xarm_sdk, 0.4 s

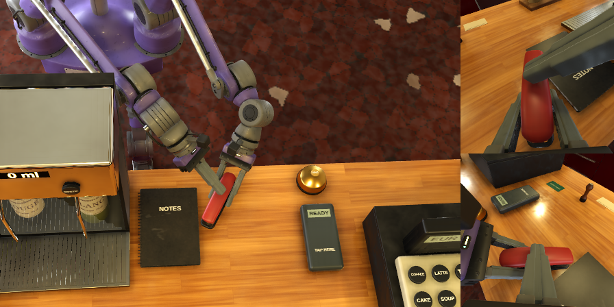R 561 316 120, 49 59 -64, 77 -64 0, 0. L 557 323 55, 64 -37 -67, -50 -87 0, 37. Camera 1178 175 1465, -47 11 -88, 8 99 9
right.set_servo_cartesian([561.4, 316.2, 119.6, -179.9, -50.0, 50.1])
right.set_gripper_position(0)
left.set_servo_cartesian([557.3, 323.1, 55.4, 179.6, -47.8, -29.6])
left.set_gripper_position(396)

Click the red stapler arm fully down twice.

right.set_servo_cartesian([557.4, 319.1, 93.1, -179.8, -50.0, 50.0])
right.set_gripper_position(2)
left.set_servo_cartesian([557.0, 323.2, 55.6, 179.6, -47.9, -29.6])
left.set_gripper_position(290)
